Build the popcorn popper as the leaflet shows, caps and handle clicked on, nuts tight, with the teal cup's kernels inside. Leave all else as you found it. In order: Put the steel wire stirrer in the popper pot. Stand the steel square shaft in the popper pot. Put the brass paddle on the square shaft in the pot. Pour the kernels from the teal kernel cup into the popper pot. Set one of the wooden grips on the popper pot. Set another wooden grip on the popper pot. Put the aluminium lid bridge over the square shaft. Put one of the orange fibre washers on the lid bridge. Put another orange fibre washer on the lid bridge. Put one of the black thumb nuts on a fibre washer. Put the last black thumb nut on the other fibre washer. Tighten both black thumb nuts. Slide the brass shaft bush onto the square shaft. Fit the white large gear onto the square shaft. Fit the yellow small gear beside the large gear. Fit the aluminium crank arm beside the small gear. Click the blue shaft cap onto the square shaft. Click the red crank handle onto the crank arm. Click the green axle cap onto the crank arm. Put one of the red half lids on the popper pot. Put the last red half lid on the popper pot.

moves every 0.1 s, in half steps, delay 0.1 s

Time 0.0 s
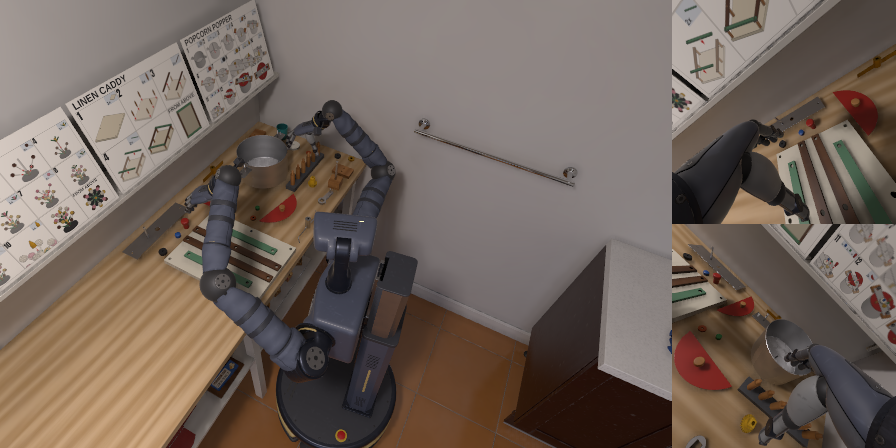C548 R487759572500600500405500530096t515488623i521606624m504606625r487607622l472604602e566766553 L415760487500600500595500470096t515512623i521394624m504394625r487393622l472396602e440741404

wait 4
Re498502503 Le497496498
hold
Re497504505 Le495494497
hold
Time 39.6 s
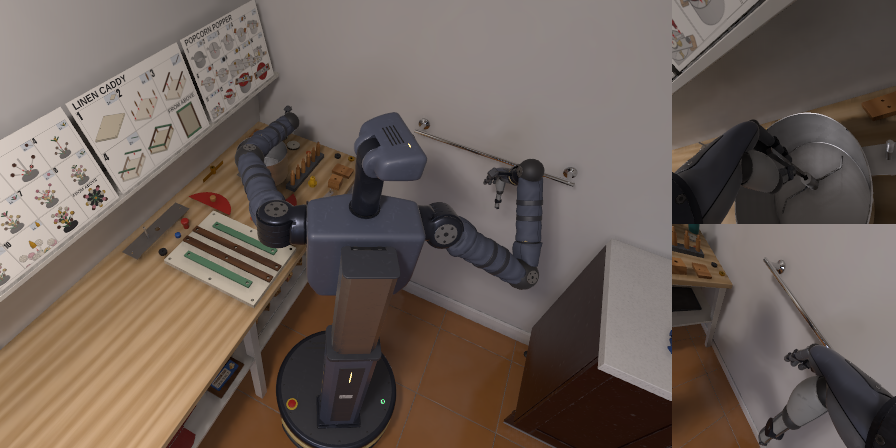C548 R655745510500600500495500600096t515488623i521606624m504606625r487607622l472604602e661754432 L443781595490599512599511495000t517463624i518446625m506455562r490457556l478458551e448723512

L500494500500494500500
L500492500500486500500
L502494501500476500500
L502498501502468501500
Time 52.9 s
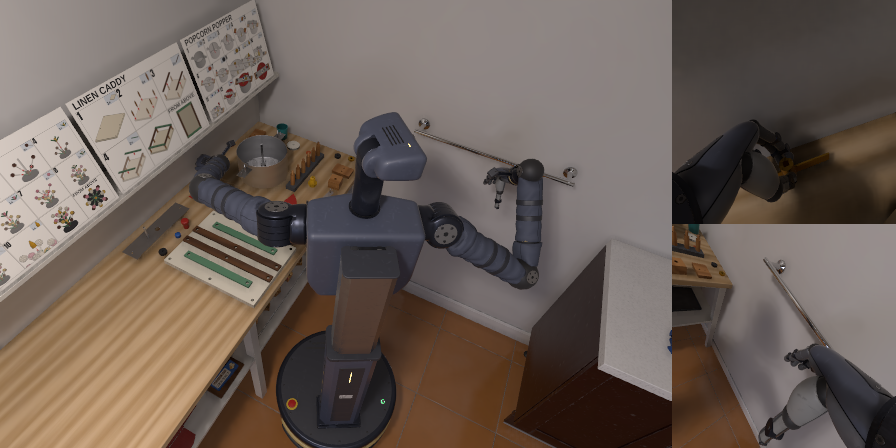C548 R655745510500600500495500600096t515488623i521606624m504606625r487607622l472604602e661754432 L389806591502589545590518460014t515473624i523444625m505443624r490460562l479460556e415734486

Lr500500497l500500498
hold
Li499510497r500499498l500499498
L500498500
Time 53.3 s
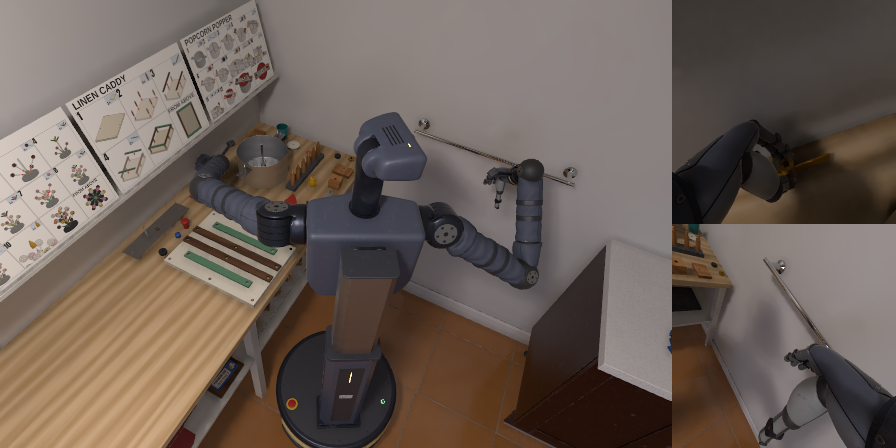C548 R655745510500600500495500600096t515488623i521606624m504606625r487607622l472604602e661754432 L389806591502589545590518460014t515473624i523444625m506443625r491460558l479460553e415734486

L501488498
L501476498t501481495r499499498l500499499
L501464498
L503456499
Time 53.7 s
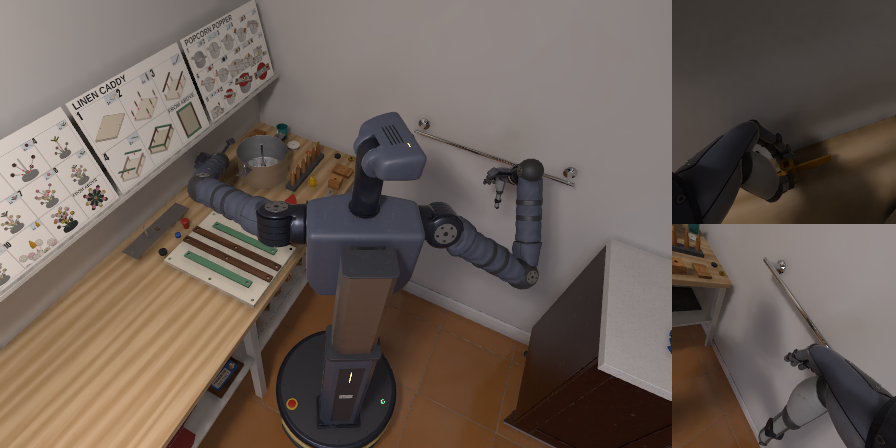C548 R655745510500600500495500600096t515488623i521606624m504606625r487607622l472604602e661754432 L389803591502589545590518460014t514473624i524445625m506443625r490459557l479459552e414733485

L507444500500502500500t503478493i497510496m500510495r500498499e484468488
L509438496500506500500t504475492i497511495m499511494e479464480
L518430494502508501500t504473490i497512494m499512493e476464474
L526426492503510502500m499512494e476468471
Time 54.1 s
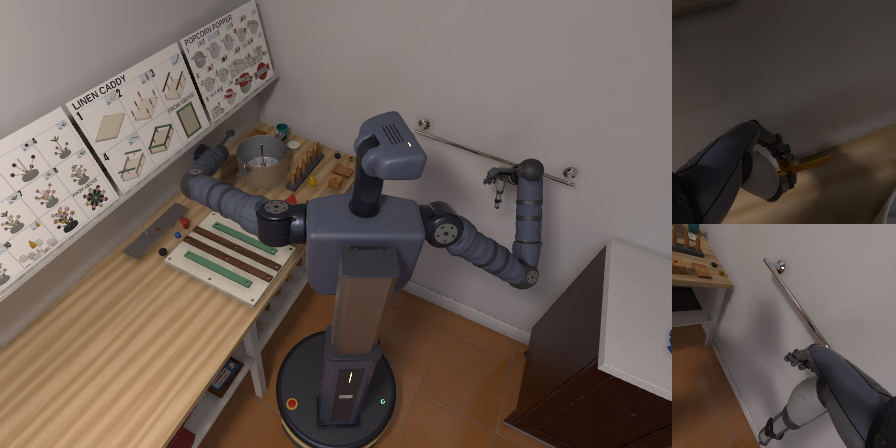C548 R655745510500600500495500600096t515488623i521606624m504606625r487607622l472604602e661754431 L391789590503589545589518458013t514473624i524445625m506443624r490457556l478459551e409725481

L544426490503518502500i497512495e474468465
L558430486505524503500e475472461
L561442488502530504500e479478469
L557456491499534502500e485478474
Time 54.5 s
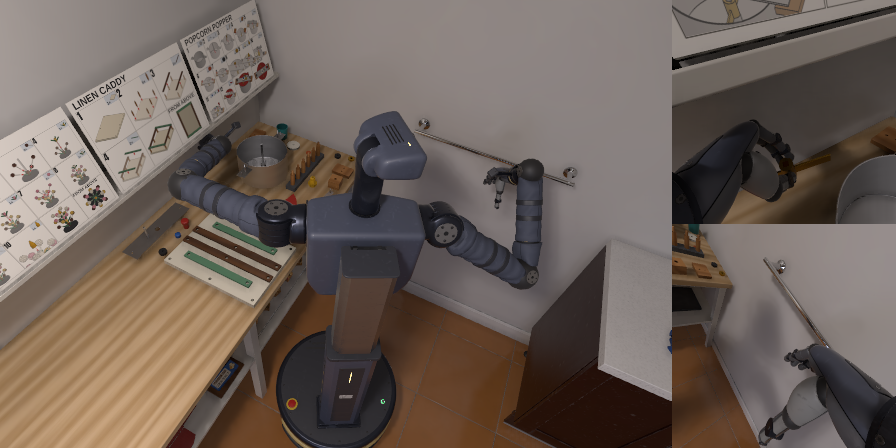C548 R655745510500600500495500600096t515488623i521606624m504606625r487607622l472604602e661754431 L401775588507588547582522447013t514472624i523444625m506443625r490457556l478459551e405720475

L554476493494536501500
L553482495493536503500
L553488490493536503500
L554482489496536500500
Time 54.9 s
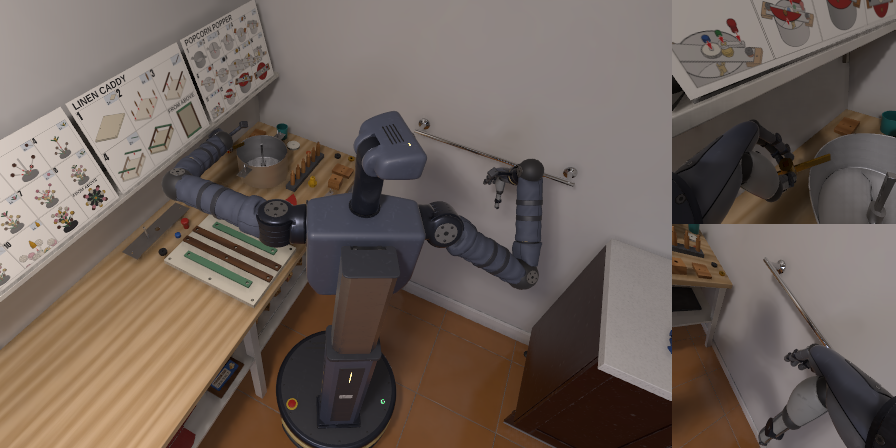C548 R655745510500600500495500600096t515488623i521606624m504606625r487607622l472604602e661754431 L414770586518590539562521424013t514472624i523444625m506443625r490457556l478459551e403716471

L556476490500536496500
L554470493505536496500
L550474507505534496500
L548482520501534498500
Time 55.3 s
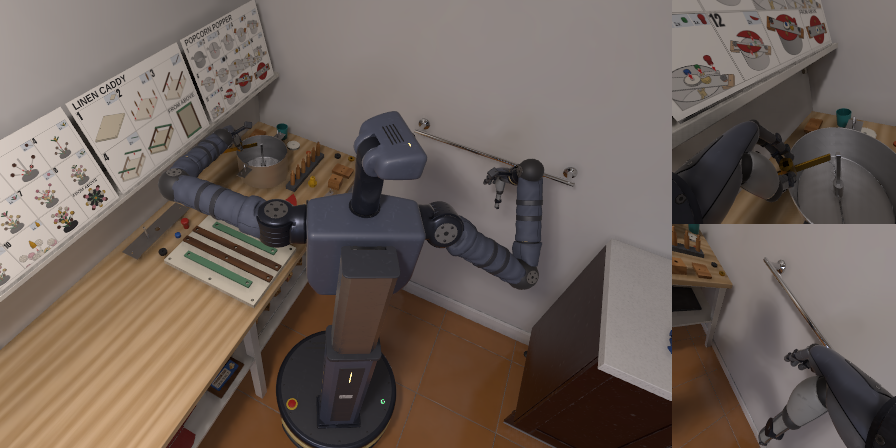C548 R655745510500600500495500600096t515488623i521606624m504606625r487607622l472604602e661754431 L426765585530589535541521411013t514472624i523444625m506443625r490457556l478459551e402714469

L546488528502532501500
L540492530501528503500
L534492525501524503500t504474491m499513493e515496533
L530488521501524503500e514498527
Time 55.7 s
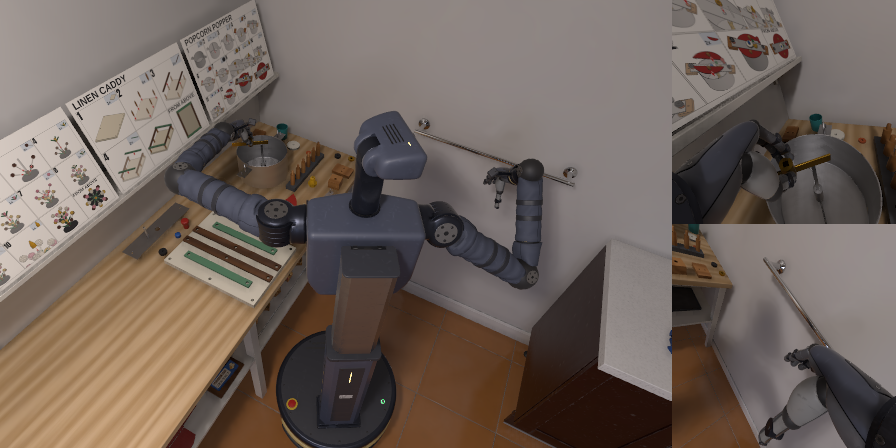C548 R655745510500600500495500600096t515488623i521606624m504606625r487607622l472604602e661754431 L434763590535589528523521405013t514472624i523444625m506443625r490457556l478459551e405714474

L527486517502522504500e513502525
L524488515501518503500
L519488514502516501500
L516490512502514501500
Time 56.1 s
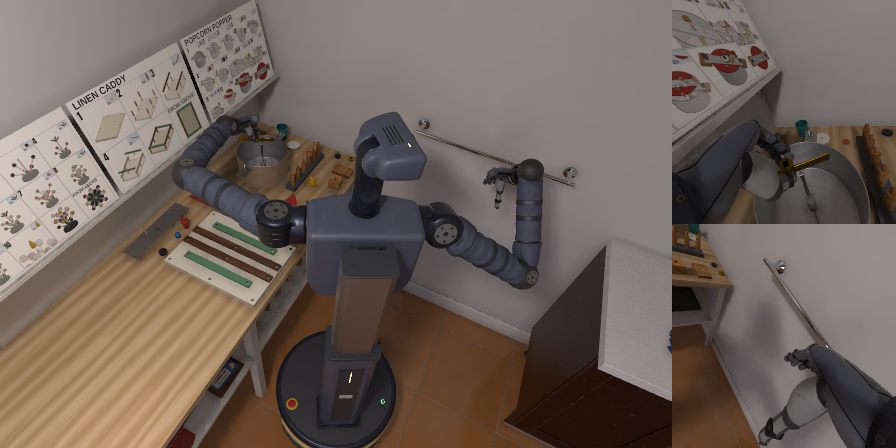C548 R655745510500600500495500600096t515488623i521606624m504606625r487607622l472604602e661754431 L440760594537590523507522403013t515472624i523444625m504444624r490457556l478459551e409715481

L514490511502510501500
L511492509502508501500
L509500505501506503500
L505504503499504502500
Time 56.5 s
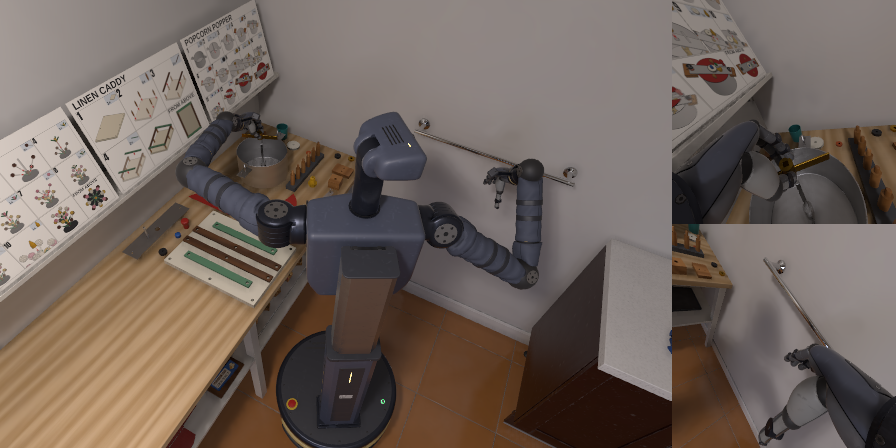C548 R655745510500600500495500600096t515488623i521606624m504606625r487607622l472604602e661754431 L443759596538590522500523403013t515472624i523444625m504444624r490457556l478459551e410716484

L502504501500502500500
hold
hold
hold
Lt502474491i497514494
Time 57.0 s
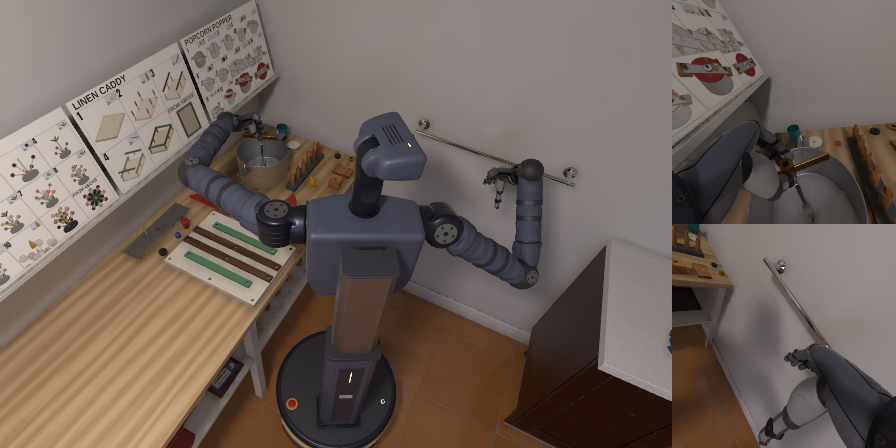C548 R655745510500600500495500600096t515488623i521606624m504606625r487607622l472604602e661754431 L443760596538590521499523403013t515472624i523444625m504444624r490457556l478459551e411716484

hold
hold
L501498498
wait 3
L502506501498496496500
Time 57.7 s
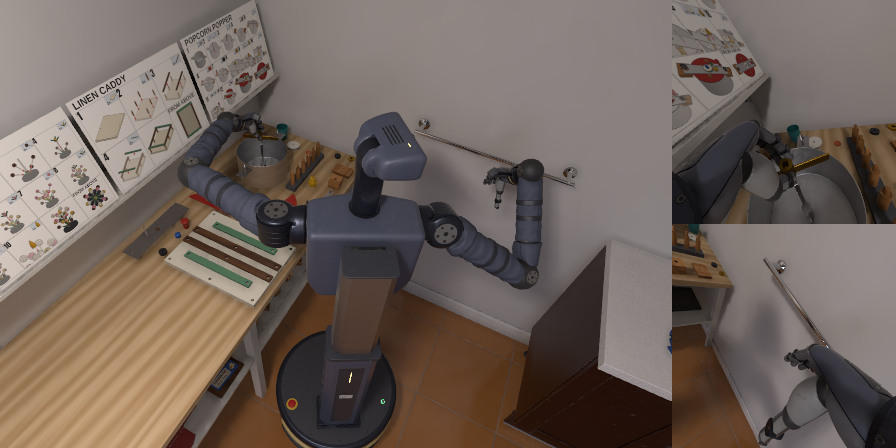C548 R655745510500600500495500600096t515488623i521606624m504606625r487607622l472604602e661754431 L443760596538590521499523403013t514472624i522444625m504444624r490457556l478459551e411716484

L503514502494494491500
L503526502
L502530501498498496500
L500524500
